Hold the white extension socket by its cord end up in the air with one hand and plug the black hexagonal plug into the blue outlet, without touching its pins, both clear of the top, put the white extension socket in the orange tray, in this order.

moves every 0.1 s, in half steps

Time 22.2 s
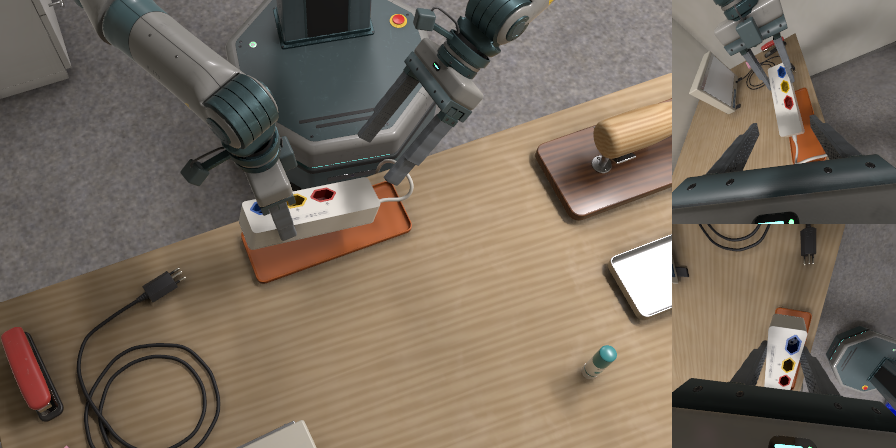C564 R484773388512599497463507592058e422712456 L519760405441566453466532588095e618695495

hold
hold
hold
hold
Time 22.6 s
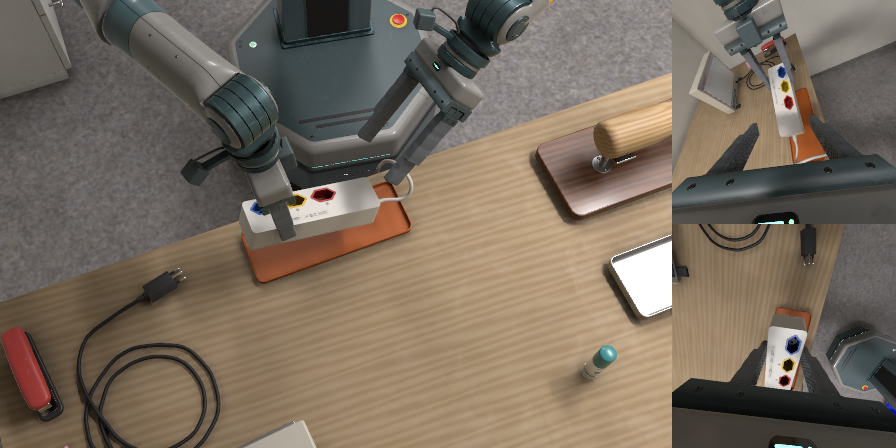C564 R484773388512599497463507592058e422712456 L519760405441566453466532588095e618695495

hold
hold
hold
hold
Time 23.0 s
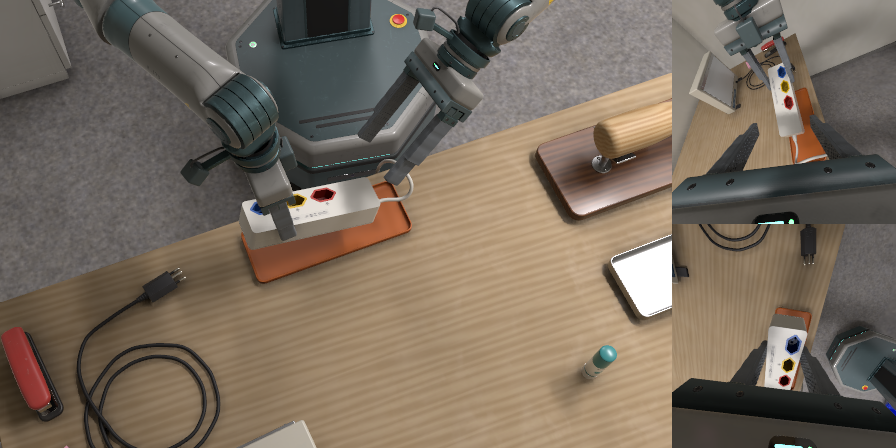C564 R484773388512599497463507592058e422712456 L519760405441566453466532588095e618695495

hold
hold
hold
hold
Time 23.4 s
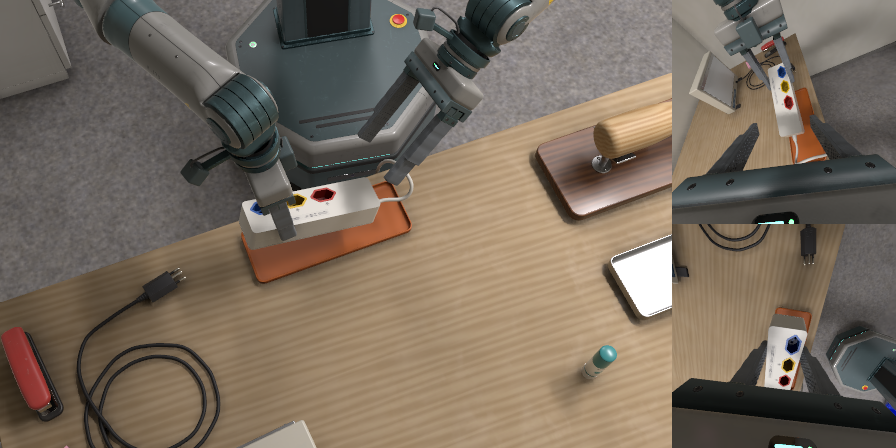C564 R484773388512599497463507592058e422712456 L519760405441566453466532588095e618695495

hold
hold
hold
hold
